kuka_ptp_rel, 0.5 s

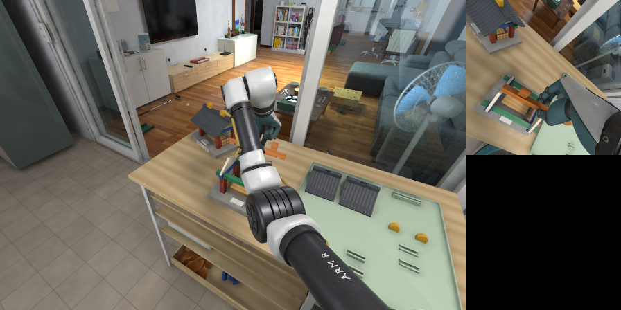R joints 66 0 62 -17 -111 40, 626 -262 233, -20 21 -96, 65 -71 -28, 7, tips 15 35 124, 24 56 126, 6 58 126, -10 42 56, -22 42 51. Torso joints 354. Base. Camera 94 -26 630, 77 -22 -60, -27 -96 1

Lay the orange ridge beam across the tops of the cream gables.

PTP_REL {A1 -2.60, A2 -1.33, A3 -3.89, A4 0.57, A5 5.32, A6 2.31}
GRIP(0.0)
